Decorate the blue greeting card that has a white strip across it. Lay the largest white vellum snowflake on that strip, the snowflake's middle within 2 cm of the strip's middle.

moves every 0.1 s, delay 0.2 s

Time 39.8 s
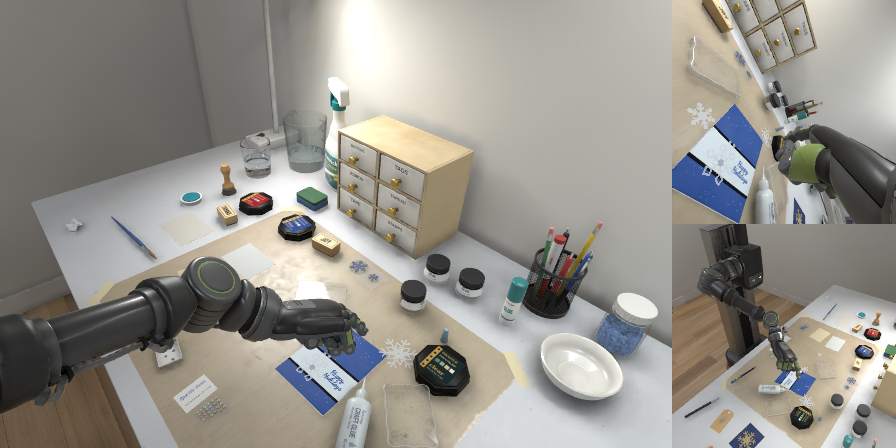C535 R500619342538589476582479554000t533571587i530604607m506547562r488544558l473542554e416555281

R500501501
R508506503500500501500
R518512505500501502500
R526519507500501503500
R528522509501501503500
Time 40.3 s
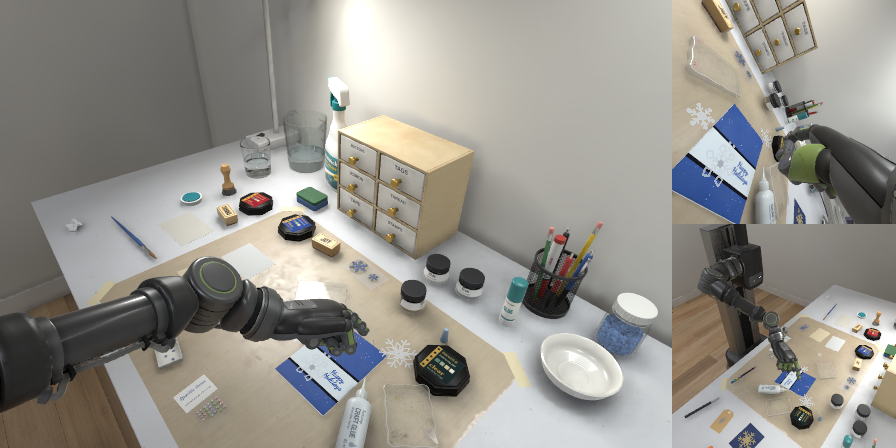C535 R501620342538589476582480554000t533571587i530604607m506547562r488544558l473542554e417555282

R524521508
R516517506
R508509503
R502503501
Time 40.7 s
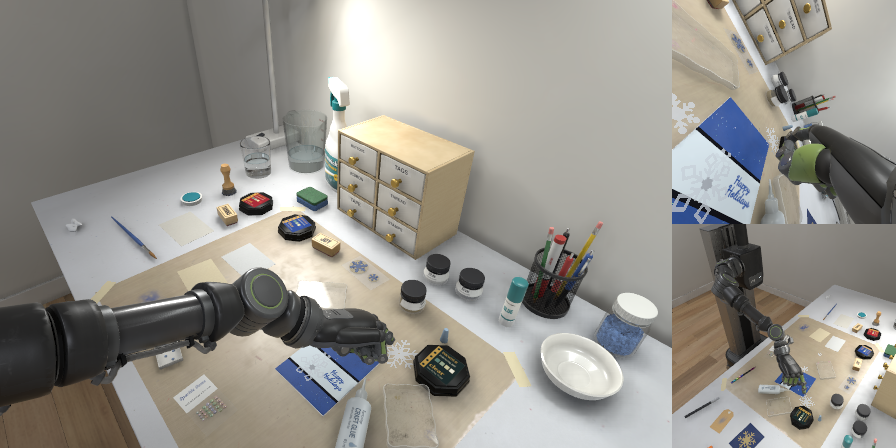C535 R512629345534591476584483552000t533571587i530604607m506547562r488544558l473542554e419563296

hold
hold
hold
R502504500
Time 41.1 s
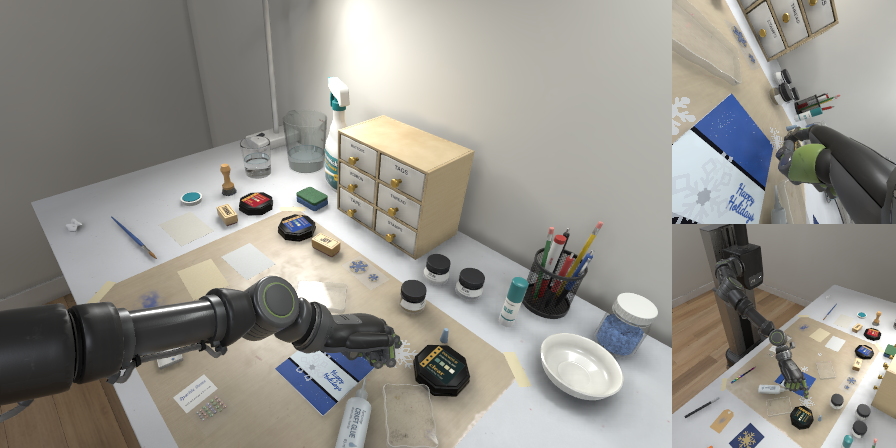C535 R514631346534591476583483552000t533571587i530604607m506547562r488544558l473542554e419566299

R505509500
R504511500
R501508500
hold
